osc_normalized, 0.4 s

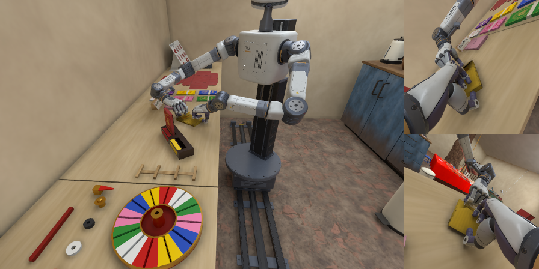R 548 -150 19, -11 45 -89, -19 86 46, 18, tips 17 24 106, 17 70 108, 6 44 74, -10 40 66, -21 39 60. L 501 -57 6, 5 -25 -97, -20 95 -25, 12, tips 18 -28 106, 17 -66 108, 7 -44 75, -9 -40 66, -21 -39 59. Base. Camera 1094 689 525, -53 -65 -54, -76 65 -4

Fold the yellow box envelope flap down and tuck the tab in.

[0.007, -0.041, -0.045, -0.051, -0.011, 0.002, 0.61, 0.000, 0.000, 0.000, 0.000, 0.000, 0.000, 0.000, 0.000, 0.000, 0.000, 0.000, 0.000, 0.000, 0.000, 0.000, 0.000, 0.000, 0.000, 0.000, 0.000, 0.000, 0.74, 0.000, 0.000, 0.000, 0.000, 0.000, 0.000, 0.000, 0.000, 0.000, 0.000, 0.000, 0.000, 0.000, 0.000, 0.000, 0.000, 0.000, 0.000]
